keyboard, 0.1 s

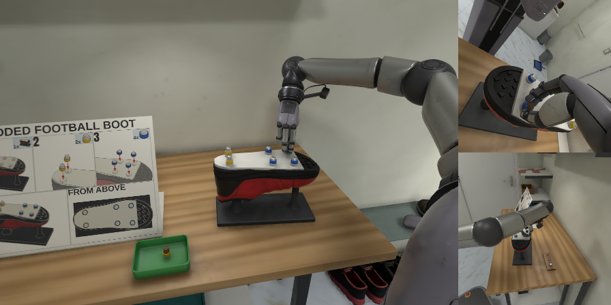R 154 326 654, 0 100 0, -31 0 -95, 14, tips 13 26 104, 20 52 105, 6 54 105, -8 36 47. Base. Camera 510, 0 47 89, 100 0 0

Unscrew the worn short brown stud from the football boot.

> w1 e11 z5
